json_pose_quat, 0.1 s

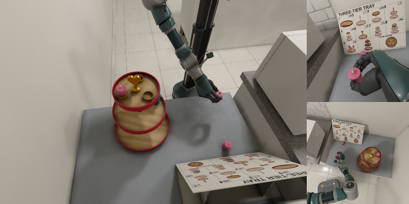R 454 -371 923, 44 63 -64, 82 -57 0, 31, tips 15 24 124, 24 70 125, 6 69 125, -10 43 55, -22 42 51. Base. Camera 741 -886 1579, -51 27 -81, 49 87 -3
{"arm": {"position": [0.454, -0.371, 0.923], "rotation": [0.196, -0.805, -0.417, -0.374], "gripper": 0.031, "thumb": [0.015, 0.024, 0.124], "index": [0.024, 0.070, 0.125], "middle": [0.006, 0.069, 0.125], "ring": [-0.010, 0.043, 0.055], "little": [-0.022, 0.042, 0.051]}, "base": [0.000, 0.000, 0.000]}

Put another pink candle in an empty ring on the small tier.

{"arm": {"position": [0.434, -0.408, 0.962], "rotation": [0.189, -0.811, -0.408, -0.374], "gripper": 0.016, "thumb": [0.016, 0.035, 0.122], "index": [0.023, 0.064, 0.124], "middle": [0.006, 0.064, 0.124], "ring": [-0.010, 0.044, 0.055], "little": [-0.021, 0.042, 0.051]}}
